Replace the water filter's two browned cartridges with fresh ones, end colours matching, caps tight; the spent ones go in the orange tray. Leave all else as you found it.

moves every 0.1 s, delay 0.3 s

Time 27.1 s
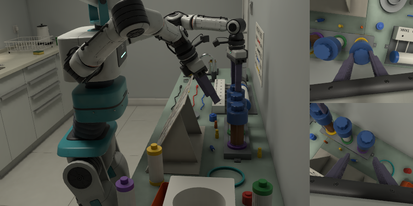C520 R544604544546588509519500402072e479521475 L579615602500600500484500599046e519545647

L499500499499468500500
hold
hold
hold
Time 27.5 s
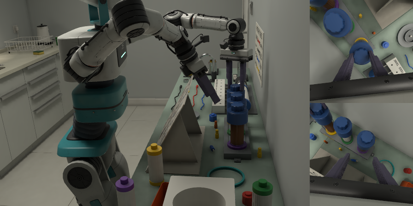C520 R544604544546588509519500402072e479521475 L579615602500600500420500560046e519543647

hold
L501500500500500500500
hold
L500500500
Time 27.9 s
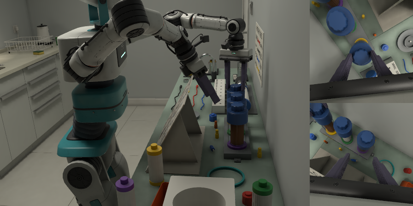C520 R544604544546588509519500402072e479521475 L579615601500600500418500557057e519543647

hold
hold
L500500500500523500500e500499499
L500500500500547500500
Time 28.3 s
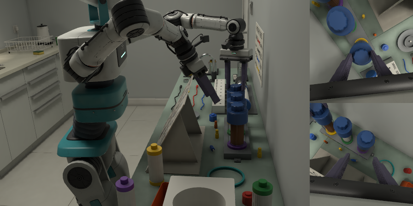C520 R544604544546588509519500402072e479521475 L579615601500600500418500557057e519543647

L500500500500554500500
L500500501500554500500e500502502
L500500500500555500500
L500500499500555500500
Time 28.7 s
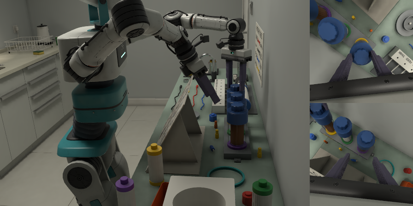C520 R544604544546588509519500402072e479521475 L579615601500600500442500582057e519543647

L500500500500555500500e500503501
L500500501500555500500
L500500500500555500500
L500500500500554500500e500502500
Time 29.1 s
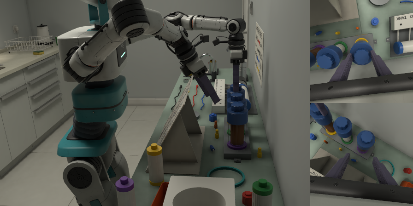C520 R544604544546588509519500402072e480521475 L579615601500600500532500595057e519545648

L500500500500554499500
L500500499500555499500
L500500500500555500500e500502500
L500500500500555500500
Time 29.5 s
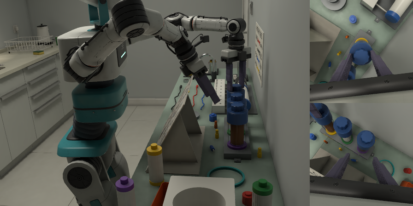C520 R544604544546588509519500402072e479521475 L579615602500600500592500540057e520546648

L500500500500555500500
L500501500500554500500e500501500
L500500500500554500500
L500499500500555500500
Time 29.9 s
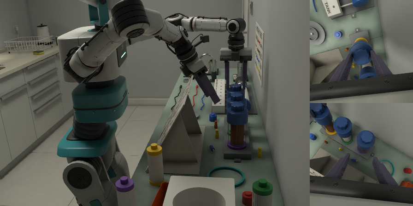C520 R544604544546588509519500402072e479521475 L579615601500600500591500458057e520548648

L500500500500555500500
L500501500499551499477e501500502
L500500500499532500500
L500499500500511500500
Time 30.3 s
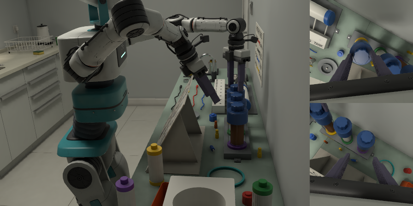C520 R544604544546588509519500402072e479521475 L579615601500600500530500405057e520549648

hold
hold
hold
L500501500500496500500
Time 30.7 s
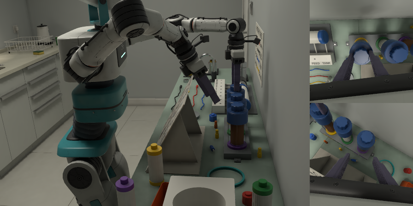C520 R544604544546588509519500402072e479521475 L579615601500600499491499400047e520549649

L500500500500476500500
L500500500500456500500
L500500500500447500500e500497500
L500500500500445500500
